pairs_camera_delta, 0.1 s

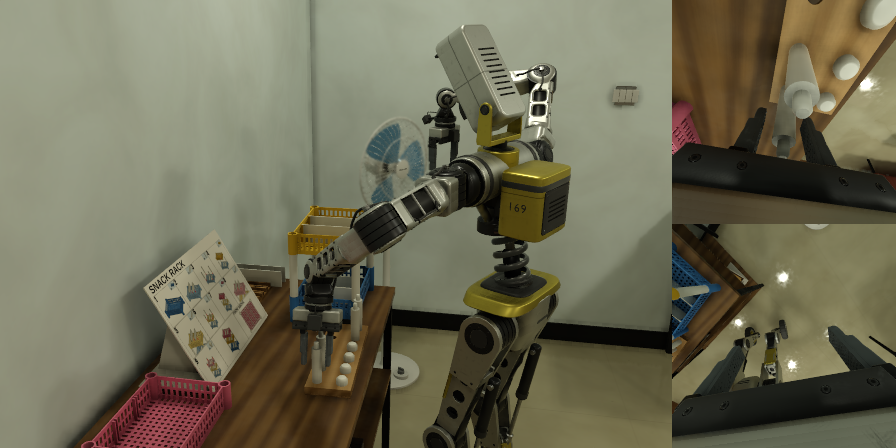R 346 -195 2095, 1 95 32, 67 -24 71, 110. L -47 320 1527, -4 100 3, 99 5 -17, 46. Base. Camera 867, -1 -95 -32

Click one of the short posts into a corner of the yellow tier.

R: position x=+0 y=+0 z=+0 | L: position x=+0 y=+0 z=+0 grip=-40 | base forward=+0 left=+0 turn_left=+0.0
